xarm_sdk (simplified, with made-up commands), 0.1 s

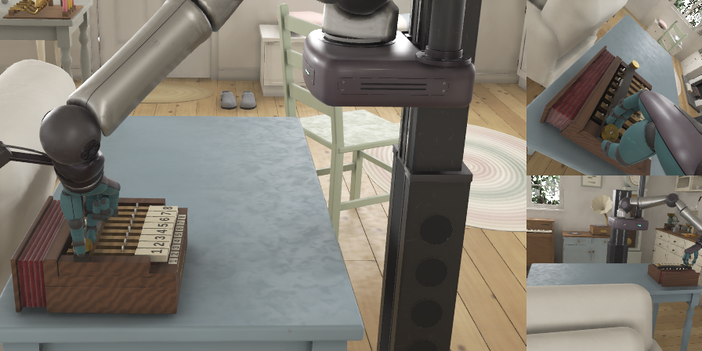R 513 344 902, 1 0 -100, 0 -100 0, 24, tips 15 27 124, 23 65 125, 6 67 125, -10 43 56, -22 42 51. Base. Camera 296 1425 1431, -4 -93 -36, -100 4 2
arm.set_servo_cartesian([513.1, 343.7, 902.0, 179.8, -0.4, 0.1])
arm.set_gripper_position(217)
arm.move_thumb(15.0, 26.6, 124.5)
arm.move_index(23.4, 65.4, 125.1)
arm.move_middle(6.3, 66.9, 125.2)
arm.move_ring(-10.4, 42.8, 55.8)
arm.move_little(-22.0, 41.7, 51.0)
base.move(0.0, 0.0, 0.0)

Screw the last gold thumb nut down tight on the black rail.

arm.set_servo_cartesian([512.3, 343.2, 901.9, 179.8, -0.3, 23.1])
arm.set_gripper_position(257)
arm.move_thumb(14.9, 24.2, 124.5)
arm.move_index(23.4, 67.8, 124.9)
arm.move_middle(6.3, 68.7, 125.2)
arm.move_ring(-10.6, 42.4, 55.9)
arm.move_little(-21.5, 41.6, 51.2)
base.move(-0.2, 0.0, 0.0)
